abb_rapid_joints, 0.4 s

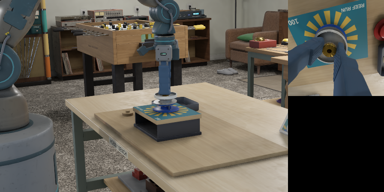R joints 0 25 109 1 46 27, 535 0 141, -1 1 -100, 47 88 0, 25. Torso joints 145. Camera -70 -1352 460, 36 91 -22, 93 -37 -4
MoveAbsJ [0.3,25.0,108.9,0.8,46.5,27.2], vmax, fine, tool0;
g_MoveTo 24.5;
Set_torso [144.9];

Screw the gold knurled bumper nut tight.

MoveAbsJ [0.7,25.7,107.8,0.1,46.8,64.9], vmax, fine, tool0;
g_MoveTo 0.0;
